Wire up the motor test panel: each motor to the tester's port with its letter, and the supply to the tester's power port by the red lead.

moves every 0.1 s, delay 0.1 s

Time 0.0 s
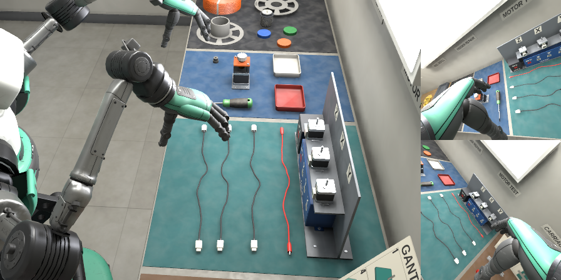C543 R491649417500600499595500532096t515488623i521606624m504606625r487607622l472604602e433650349 L483654516499600500405499468096t515512623i521394624m504394625r487393622l472396602e398648549

hold
R499496500 L499496500
R498489499e504498503 L498489499e506502497
R497481499500500499500e506494504 L498480499500500499500e508500494
R498474499e506487506 L498474499e508494491
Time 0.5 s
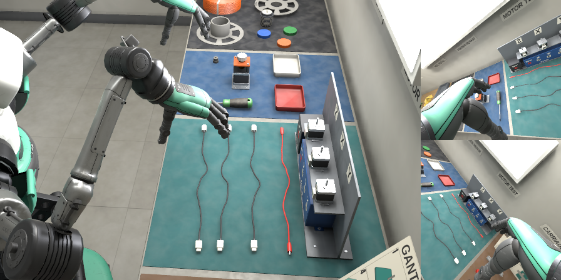C543 R490646417500600499595500532096t515488623i521606624m504606625r487607622l472604602e434650350 L483651515500600500405499468096t515512623i521394624m504394625r487393622l472396602e399648548

R498472499e505483507 L498473500e506489489
R499474500e502481506 L499474500e504486490
R500480500e500483503 L500480500e502486492
R501483500e500484502 L501483500e501487493
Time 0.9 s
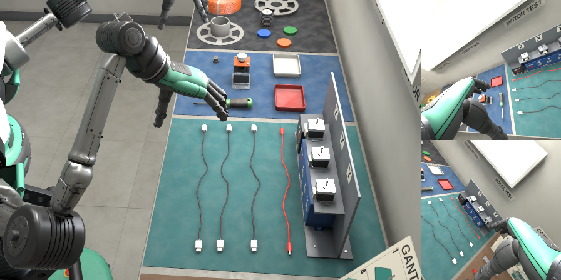C543 R489634417501600499595500532096t515488623i521606624m504606625r487607622l472604602e436642353 L482639515500600500405500468096t515512623i521394624m504394625r487393622l472396602e402642543

R502480500e500482503 L501480501e501485492
R501480501e500482503 L501480500e502485492
R500479501e501482504 L500480500e503486491
R501481500e500482503 L501481501e503487491
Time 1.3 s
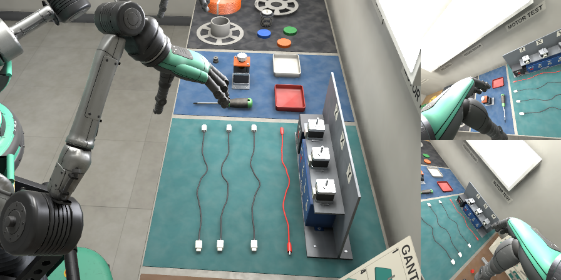C543 R490626417501600499595500532096t515488623i521606624m504606625r487607622l472604602e436634354 L482631516500600500405500468096t515512623i521394624m504394625r487393622l472396602e402636540

R502487500e500486501 L501487500500500501500e504492492
Re501496500 L502496500e505501493
R501499501500500501500 L502500500e503504496
hold
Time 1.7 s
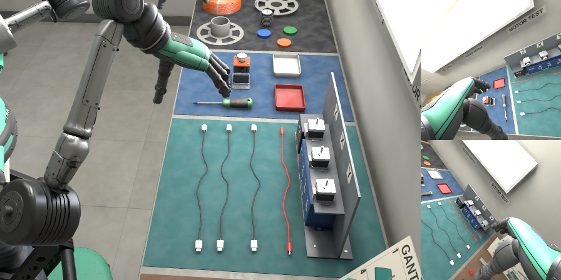C543 R490622417500600499595500532096t515488623i521606624m504606625r487607622l472604602e436631355 L483627515499600500405499468096t515512623i521394624m504394625r487393622l472396602e403634537

hold
hold
hold
B503502496
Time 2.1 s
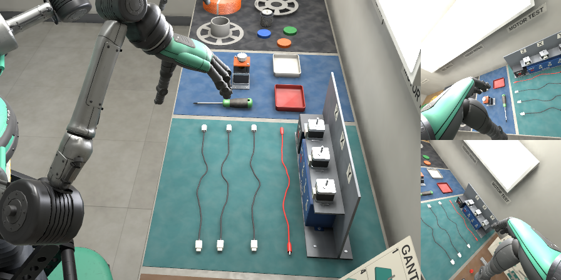C543 R491623417499600499595501532096t515488623i521606624m504606625r487607622l472604602e437631355 L483628516499600500405499468096t515512623i521394624m504394625r487393622l472396602e404635537

B509505488
B516510478
B523513470
B528517463
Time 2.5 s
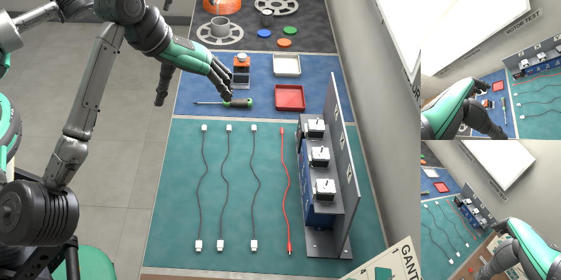C543 R493622414500600499596500527096t515488623i521606624m504606625r487607622l472604602e436631356 L490627513500600500404500473096t515512623i521394624m504394625r487393622l472396602e413635539

B533519457
B537521452
B539521449
B539521448
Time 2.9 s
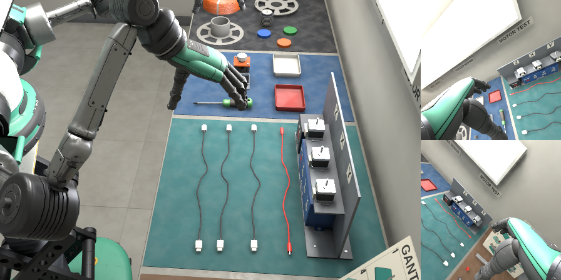C543 R499622409500600499599501514096t515488623i521606624m504606625r487607622l472604602e435631358 L510628507499600500401499486096t515512623i521394624m504394625r487393622l472396602e437635543

B538521449
B537520451
B533519456
B528516463
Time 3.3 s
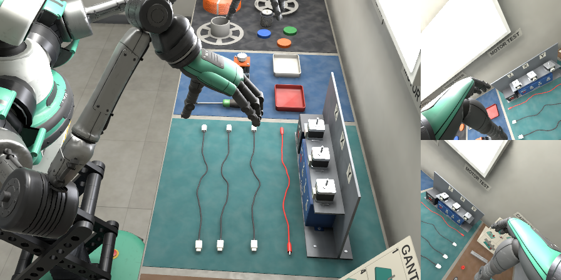C543 R505623401499600499600501500096t515488623i521606624m504606625r487607622l472604602e434631360 L530628497499600500400499500096t515512623i521394624m504394625r487393622l472396602e462635542

B522513471
B515509479
B508505488
hold
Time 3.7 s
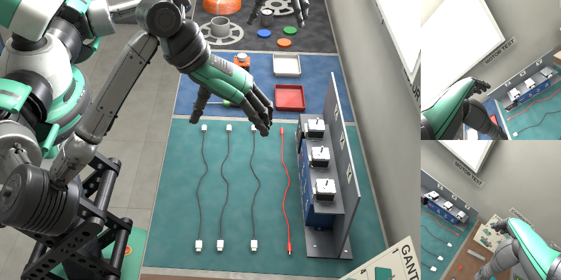C543 R508623398499600499600501493096t515488623i521606624m504606625r487607622l472604602e433631361 L539628491499600500400499507096t515512623i521394624m504394625r487393622l472396602e473635541

hold
hold
hold
hold
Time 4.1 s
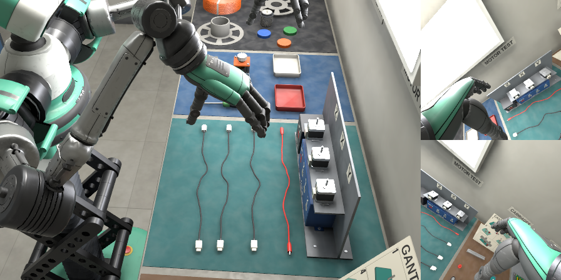C543 R507622397499600500600501493096t515488623i521606624m504606625r487607622l472604602e433631361 L537627491499600500400499507096t515512623i521394624m504394625r487393622l472396602e473635541

hold
hold
hold
hold
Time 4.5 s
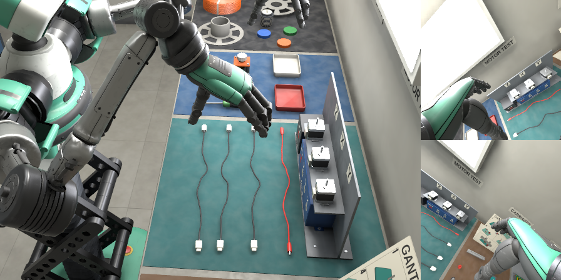C543 R507622397499600499600501493096t515488623i521606624m504606625r487607622l472604602e433631361 L538628491499600500400499507096t515512623i521394624m504394625r487393622l472396602e473635541

Lm500501500
Li498500500m500515500r500508501l500501501
Li496500500m500547485r500538496l502520507
Li495500500m501554465r502563471l505552498
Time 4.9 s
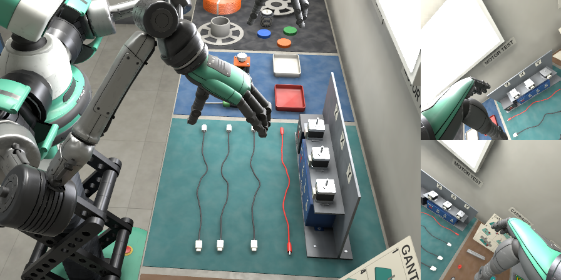C543 R507622397499600499600501493096t515488623i521606624m504606625r487607622l472604602e433631361 L538628491499600500400499507096t515512623i520394624m504405625r488399622l472397603e473635541

Lm502540454r502552450l507562471
Li498500500m502516466r502524452l505539452
Lr501504474l501512463
Lm501501494l500499484
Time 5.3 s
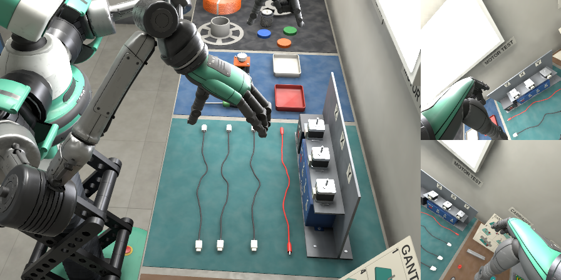C543 R507622397499600499600501493096t515488623i521606624m504606625r487607622l472604602e433631361 L538628491499600500400499507072t515512623i516395624m506456577r490460571l479462569e473635541

Ll501500498
Rm500499500 Lr500500499l501500498
Ri498500500m500485500r500492501l500499501
Ri496500500m500453485r500462496l502480507
Ri495500500m501446465r502438471l505448498
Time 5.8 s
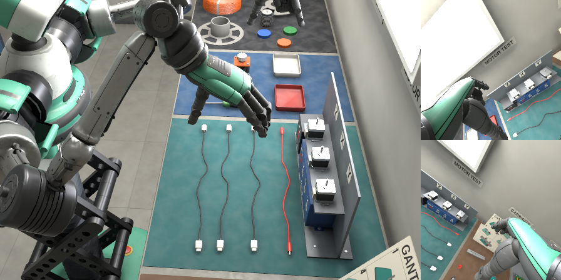C543 R507622397499600499600501493096t515488623i520606624m504595625r487600622l472603603e433631361 L538628491499600500400499507072t515512623i515394624m507456574r490460566l479461560e473635541

Rm502460454r502448450l507438471
Ri498500500m502484466r503476452l505461452
Rl502488464
Rm501499494l500501484
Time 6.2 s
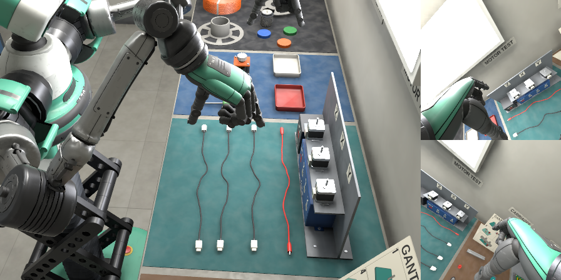C543 R507622397499600499600501493072t515488623i516605624m506544577r490540571l479538569e433631361 L538628491499600500400499507072t515512623i515394624m507456574r490460566l479461560e473635541

Rr500500498
R500500501r500500499l500501497
R501501503502500500500
R504502507505500499500
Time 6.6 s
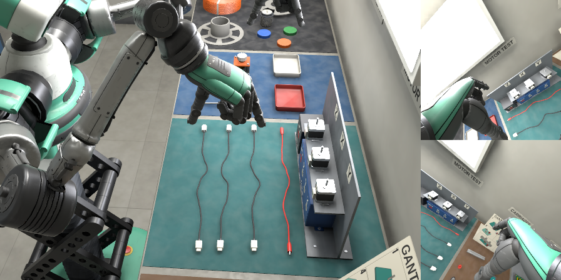C543 R507622398499600500600501493072t515488623i515606624m507544574r490540566l478539560e433631361 L538628491499600500400499507072t515512623i515394624m507456574r490460566l479461560e473635541

R507504512509500498500
R509506518512500498500
R511506523517501499500
R512506529521501499500e501507499
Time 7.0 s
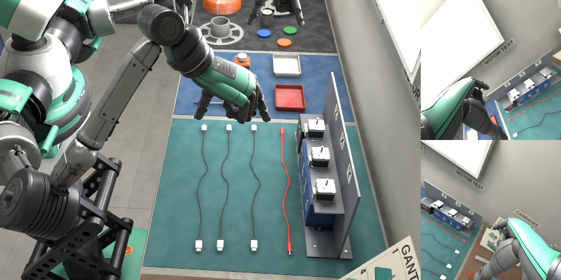C543 R510624404501599513600500493072t515488623i515606624m507544574r490540566l478540560e434633361 L538628491499600500400499507072t515512623i515394624m507456574r490460566l479461560e473635541

R513505533526502500500
R512503537530503501500
R512500540535504503500
R511497541539505505500
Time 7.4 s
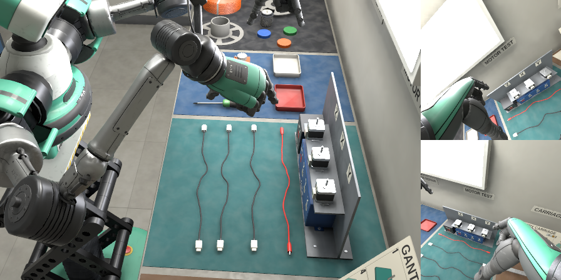C543 R515626420501587550599504490072t515488623i515606624m507544574r490540566l478540560e435637361 L538628491499600500400499507072t515512623i515394624m507456574r490460566l479461560e473635541

R511492539544506509500e501518498
R510486535548507513500e500518498
R511481529552508517500e499520498
R512477521556508521500e498523498
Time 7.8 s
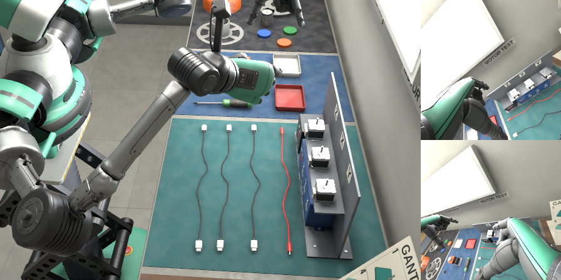C543 R520619439499532595595530491072t515488623i515606624m507544574r490540566l478540560e437647360 L538628491499600500400499507072t515512623i515394624m507456574r490460566l479461560e473635541

R516475509559508525500e497523498
R520476495561508529500
R523478484561508531500
R522478477557508529500
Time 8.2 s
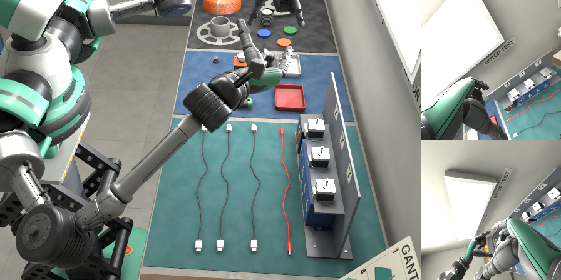C543 R527607439511461592579559516072t515488623i515606624m507544574r490540566l478540560e436654360 L538628491499600500400499507072t515512623i515394624m507456574r490460566l479461560e473635541

R517478474552507524500e496515499
R511478473550504520500e497514500
R508480475551501515500e501515503
R508481481549501509500
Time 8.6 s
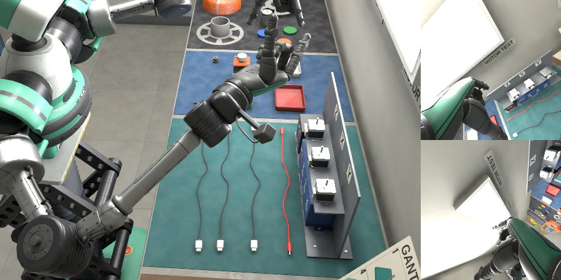C543 R536595425540415534560552561072t515488623i515606624m507544574r490540566l478540560e434661360 L538628491499600500400499507072t515512623i515394624m507456574r490460566l479461560e473635541

R508488486546502505500
R509496487544503504500e516518517
R510508486542505506500e516517518
R510517484540506508500e515517519
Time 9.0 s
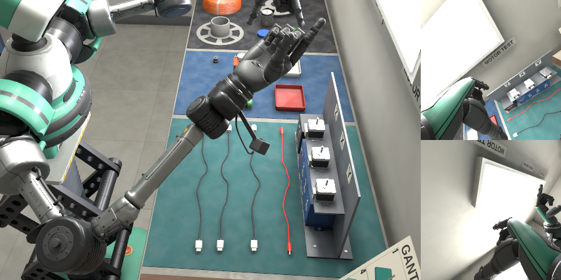C543 R540593417547415476560511579072t515488623i515606624m507544574r490540566l478540560e440668366 L538628491499600500400499507072t515512623i515394624m507456574r490460566l479461560e473635541

R510529484539507511500e514518520
R509537485537507513500e513517521
R507544489535508515500e511517520
R503549493532508516500e510516520
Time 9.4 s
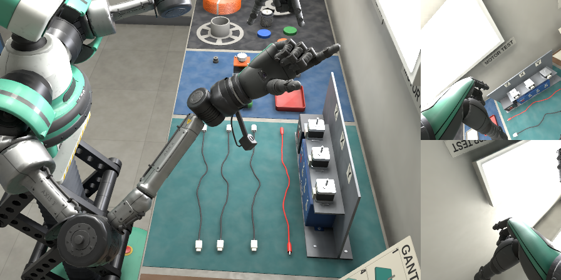C543 R544606409555444438567485573072t515488623i515606624m507544574r490540566l478540560e444673372 L538628491499600500400499507072t515512623i515394624m507456574r490460566l479461560e473635541

R500553497529509517500e509515520
R497556499527509518500e508515520
R496565500527510519500e506516519
R497579497528512520500e502518518
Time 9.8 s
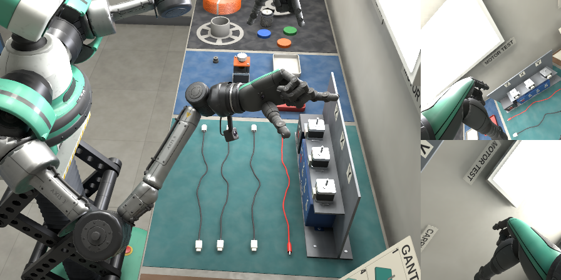C543 R543635407553494415582476553072t515488623i515606624m507544574r490540566l478540560e448682381 L538628491499600500400499507072t515512623i515394624m507456574r490460566l479461560e473635541

R498593494529515520500e498521518
R493599492528518518500e495522517
R487596493524520516500e493522515
R482584495519520514500e493520513
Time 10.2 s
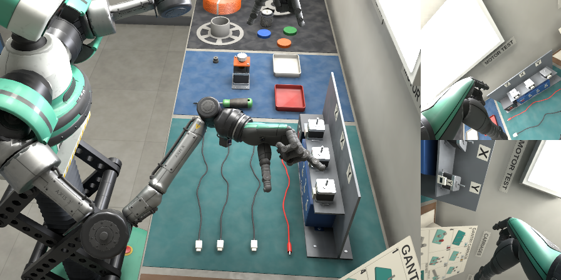C543 R539676404527539412596485523072t515488623i515606624m507544574r490540566l478540560e446691388 L538628491499600500400499507072t515512623i515394624m507456574r490460566l479461560e473635541

R480570498515518512500e494516512
R479557500512516510500e494514510
R482543501509513507500e495510508
R486530500506510505500e496508506
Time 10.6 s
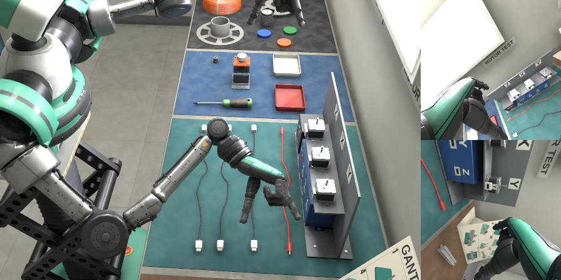C543 R531699404503555417600496501072t515488623i515606624m507544574r490540566l478540560e444695391 L538628491499600500400499507072t515512623i515394624m507456574r490460566l479461560e473635541

R491518500503506503500e498505503
R495508500e499502502
hold
R500499500501500500500
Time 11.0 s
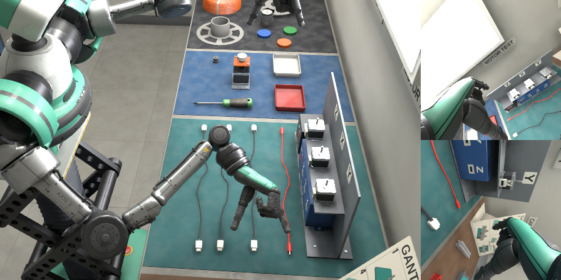C543 R527706404495558419600500493072t515488623i515606624m507544574r490540566l478540560e442698393 L538628491499600500400499507072t515512623i515394624m507456574r490460566l479461560e473635541

hold
R500499500500500500500
R504503502t500506502i500495502 L500506502501500500500t500494502i500505502
R510509505t500511502i500489502 L501516505503500500500t500489502i500511502
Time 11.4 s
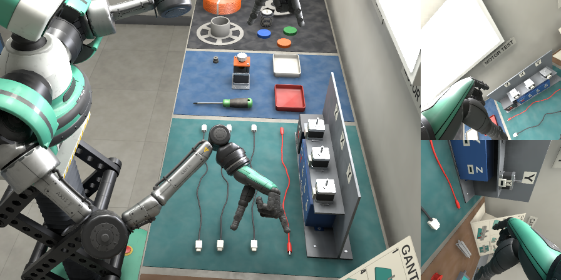C543 R528707404494559419600500493071t515489623i515604624m507544574r490540566l478540560e443698393 L538628491499600500400499507070t515511623i515396624m507456574r490460566l479461560e473636542

R518519509t500511501i500489501 L503530509507500499500t500489501i500511501
R526528512t500511500i500488500 L505543513510500499500t500489500i500512500
R529535514500500500500t500509499i500490499 L505553514513500499500t500491499i500510499
R529538514t500510500i500489500 L505556515515500499500t500490500i500511500
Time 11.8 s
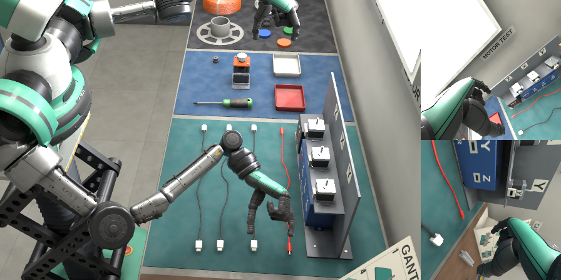C543 R536716408494559419600500493050t515502625i515590625m507544574r490540566l478540560e445698399 L539642495500599511400500507050t515498625i515410625m507456574r490460566l479461560e473642545

R524536512t500512500i500488500 L505555514516500499500t500488500i500512500
R517532509t500511500i500488500 L505554514516500499500t500488500i500512500
R510525505t500510500i500488500 L504554513517500499500t500490500i500512500e496518511
R505518502t500509500i500489500 L504555513517500499500t500491500i500511500
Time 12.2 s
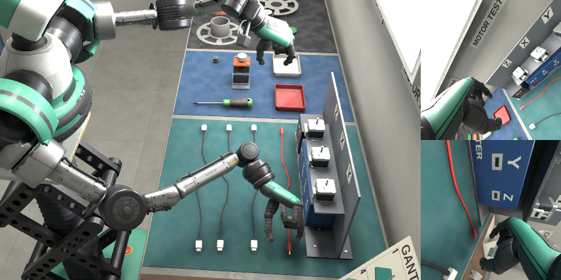C543 R544730412493558419600501492029t515516625i515575625m507544574r490540566l478540560e450696409 L541665502502594533400500507028t515484625i515425625m507456574r490460566l479461560e472653551

R502511501t500509500i500495500 L505556513517500498500t500491500i500505500
Rt500502500i500499500 L506556513517500498500t500498500i500501500
R500501500t501515496i502483495m500500499r500500499l501500499 L506556513517500499500t501485496i502517495m500500499r500499498l500499498
Rt500502500i500498500m499500500r499500500l501499500 L506555513517500499500t500498500i500502500m499500500r500499500l500500499
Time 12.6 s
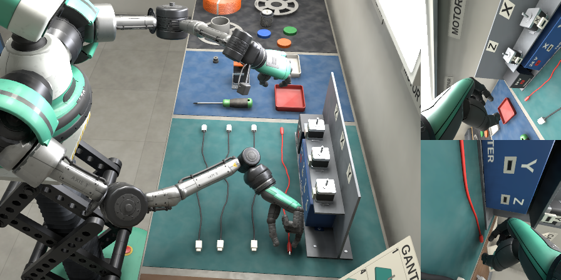C543 R545734413494559419600500493013t515526624i516564625m507544574r490540566l479540559e450697412 L544691510504582558400500507012t516473624i516436625m507456574r490460566l479461560e471663553

Rt501509498i501493498r500500499 L507556513516500498500t501489497i501509497r500500499l500500499e498516495
Rt503526490i504479490m500500498r500500498l500500498 L507556513516500498500t503474490i504522490m500500498r500500498l500500498e498516492
Rt500504499i500498499m500499500r501500500l500501500 L508556513514500499500t499503501i499494501m500500501r500500501l500500501e498518489
Rt498489503i498513504m500500501r500500501l500500501 L508556512513500499500i498486505e498520485
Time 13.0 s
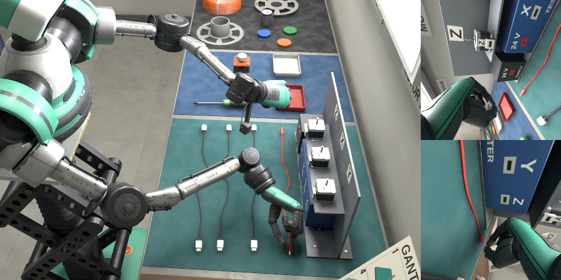C543 R545734413494559419600500493000t517541620i517551620m506544573r490540565l479539558e450697412 L546710515505568573400500507000t517459620i517449621m506456573r490460564l478461558e470668551

L509550511510501499500
Rt499492502 L508540508505501499500
L507530505
L506521503
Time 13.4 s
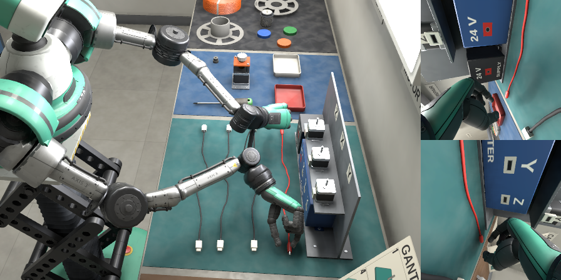C543 R545734413494559419600500493012t515528624i515565625m506544574r490540566l479539560e450697412 L550731520506559581400500507012t515472624i515435626m506456575r490460566l478461560e469677544

L504512501500500500500
hold
L500500500
hold
